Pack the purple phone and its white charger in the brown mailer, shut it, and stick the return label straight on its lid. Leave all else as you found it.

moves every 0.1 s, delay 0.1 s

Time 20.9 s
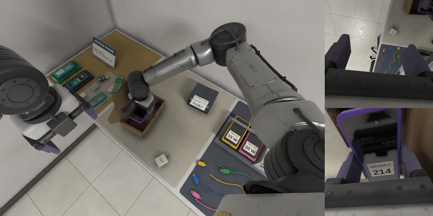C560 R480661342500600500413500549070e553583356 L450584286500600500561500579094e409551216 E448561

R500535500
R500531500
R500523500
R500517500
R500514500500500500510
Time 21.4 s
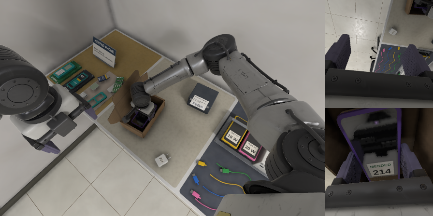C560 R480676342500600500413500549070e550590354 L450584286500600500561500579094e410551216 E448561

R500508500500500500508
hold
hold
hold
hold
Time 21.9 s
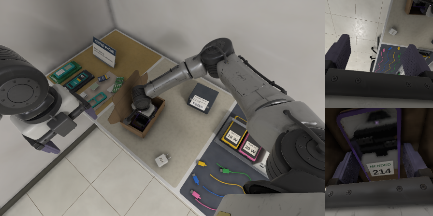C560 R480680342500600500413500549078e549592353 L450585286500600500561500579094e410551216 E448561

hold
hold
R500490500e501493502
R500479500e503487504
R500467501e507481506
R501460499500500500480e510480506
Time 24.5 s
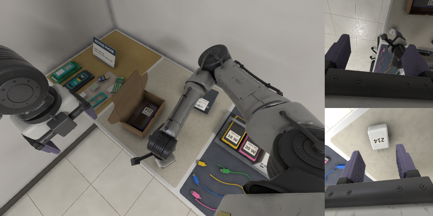C560 R502664287500600500447500585058e548598351 L450584286500600500561500579094e410551216 E448561

R499522499500499500500
R499524499
R499522499
R500519499
R500516500
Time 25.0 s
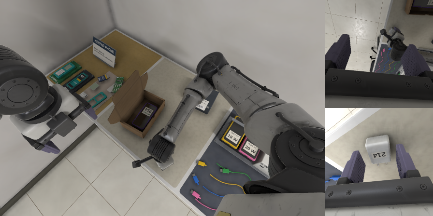C560 R502676286500600500447500585058e548604349 L450584286500600500561500579094e410551216 E448561

R500513500
R500508500
hold
hold
R500499500500500500476
hold
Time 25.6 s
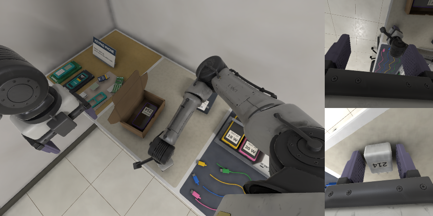C560 R502680286500600500447500585058e548606348 L450584286500600500561500579094e410551216 E448561

R500500500
hold
hold
hold
hold
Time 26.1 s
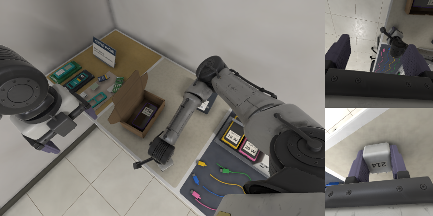C560 R502680286500600500447500585039e548606348 L450584286500600500561500579094e410551216 E448561

hold
R500490501e498492503
R499478502500499500500
R496466509500497500500
R494458517500495500500
R491456526500492500500
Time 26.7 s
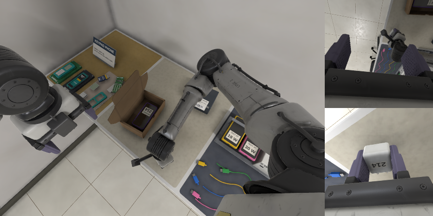C560 R501669289500600500444500583039e548600350 L450585286500600500561500579094e409551216 E448561

R488459533500490500500
R485466539500489500500
R483473544500488500500
R482481548500488500500e513474506
R481488550500488500500e509479504
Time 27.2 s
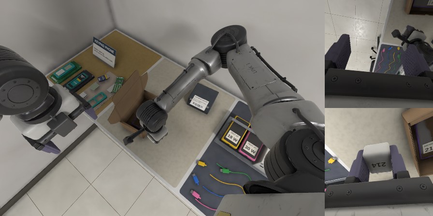C560 R493651308500600500429500571039e555583356 L450585286500600500561500579094e409551216 E448561

R481496551500488500500
R481504550501488500500
R482514547501489500500
R484520541500489501500
R489520530500492501500
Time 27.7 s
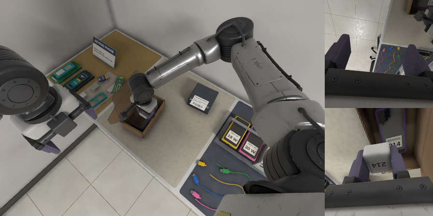C560 R483652334500600500416501554039e557577357 L450585286500600500561500579094e410551216 E448561

R493517519501496500500
R497510508
R499504502
hold
hold
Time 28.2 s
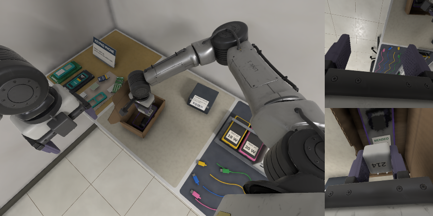C560 R481658342500600500413500549039e554580356 L450585286500600500561500579094e410551216 E448561

hold
hold
R500508500
R500518500
R500527500e494509498
R500531500
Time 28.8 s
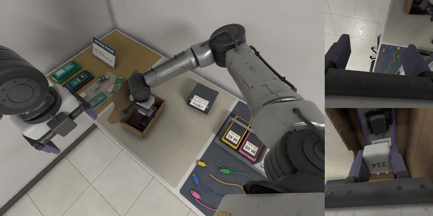C560 R481663342500600500413500549039e554582356 L450585286500600500561500579094e409551216 E448561

R500526500
R500520499
R500515500
R500513500500499500513
R500507500
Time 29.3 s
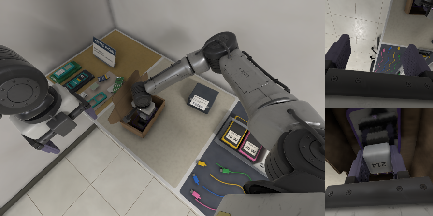C560 R481675342500600500413500549039e550588354 L450584286500600500561500579094e410551216 E448561

R500502500
hold
hold
hold
hold
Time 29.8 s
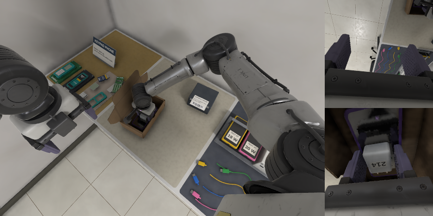C560 R481676342500600500413500549052e550589354 L450584286500600500561500579094e410551216 E448561

hold
R500490500 L498508504501496496460
R500478500 L496517508502492492500
R500465501 L495524512502488486500
R502460499500500500479 L495527514503484482500
R514467492e519480505 L494529515504481480500
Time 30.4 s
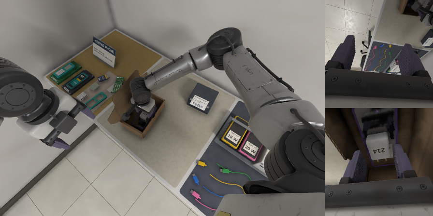C560 R481663341500600500413500549052e554583356 L448593290518598505546487588070e407562214 E448561

R526479485 L494529515505480479500
R528490484 L494528516505480478500
R522496487 L494528516504481478500
R512498493 L493526516504480479500
L493527516504480479500
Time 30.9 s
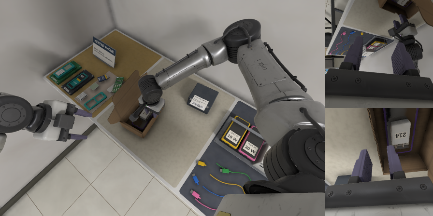C560 R492657335500600500413500549031e563579357 L445607298547585522507471595054e406578209 E448561

R500500500 L493527517505480479500
L492527517505480479500e505535487
L491526516504480479500
L491526516504481478500
L491526517505480478500
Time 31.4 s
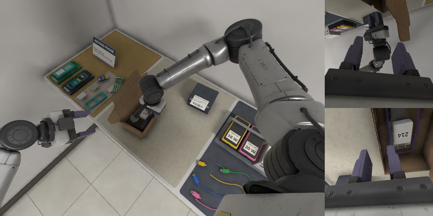C560 R492657335500600500413500549031e564579357 L441621307563560549461470587054e408598203 E448561

L491526517505480479500
L490526516504480479500
L490526517504480479500
L489527517504481480500
L489527516504483481500
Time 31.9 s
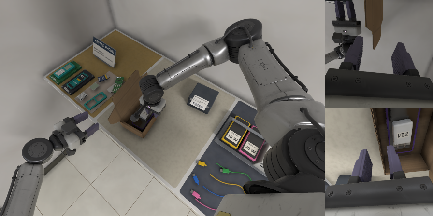C560 R492657335500600500413500549031e564579357 L435635316558531576424487563054e418617199 E448561

L491524514503487486500
L493519511502491492500
L496510506
L499504502500499499500
L500500500
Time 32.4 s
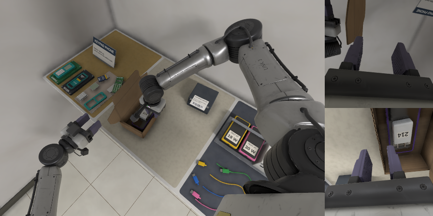C560 R492657335500600500413500549031e564579357 L432645321548518586413500549054e428628202 E448561

hold
hold
hold
R500507500
R500516500
R500522500
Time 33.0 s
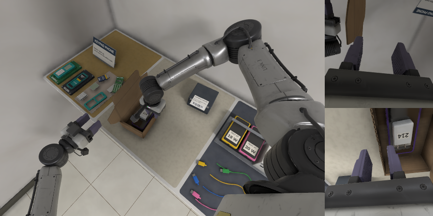C560 R492659335500600500413500549031e564579357 L432645321548518586413500549054e428629202 E448561

R499524500
R499522500
R500517500
R500509500
hold
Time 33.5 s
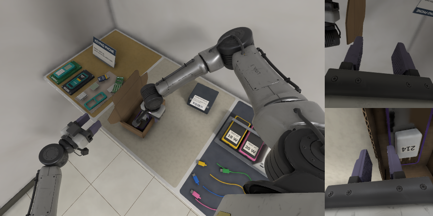C560 R492669335500600500413500549031e561585356 L432645321548518586413500549054e428628202 E448561

R500500500
R500500500500500500470
hold
hold
hold
hold
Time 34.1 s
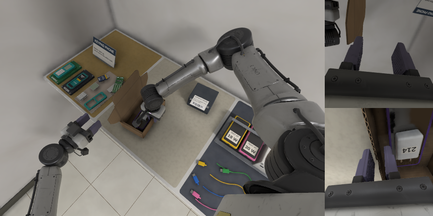C560 R492670335500600500413500549017e561585356 L432645321548518586413500549054e428628202 E448561

hold
hold
hold
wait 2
L506499505
L512499510
